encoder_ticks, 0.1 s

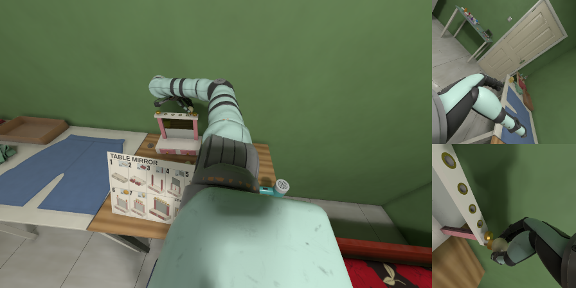R joints 15 89 -21 73 91 -124 105, 266 -730 302, -58 -2 -82, 5 -100 -1, 25, tips 13 19 105, 18 57 105, 4 56 105. L joints -1 23 -17 141 27 -56 131, 407 108 363, 48 -88 1, -84 -46 29, 81, tips 13 10 103, 18 -89 104, 3 -89 105. Torso joints 329. Base. Head -80 45. Camera 30 -83 722, 9 -70 -71, -98 -17 5
2221,3062,1804,2876,3079,633,3248,25,13,19,105,18,57,105,4,56,105,2036,2310,1854,3653,2354,1414,3534,81,13,10,103,18,-89,104,3,-89,105,329,0,0,2048,1138,2555

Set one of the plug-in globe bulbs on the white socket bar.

2303,3007,1795,2780,2955,702,3109,11,14,33,101,17,48,103,4,52,103,2036,2310,1854,3653,2354,1415,3533,81,13,10,103,18,-89,104,3,-89,105,329,0,0,2048,1139,2555
